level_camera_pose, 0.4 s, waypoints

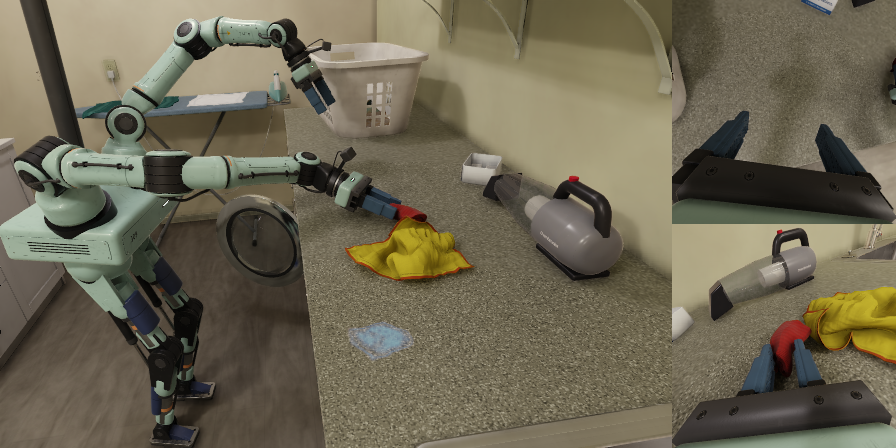R 108 424 863, 88 32 -36, -38 0 -93, 30. L -43 274 1260, 48 87 -11, -24 1 -97, 94. Camera 1365, -2 47 88, 100 4 0
R527606466588532464462500407030 L489569565548587489476501403094

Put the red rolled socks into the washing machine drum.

R507602498594532493493500400026
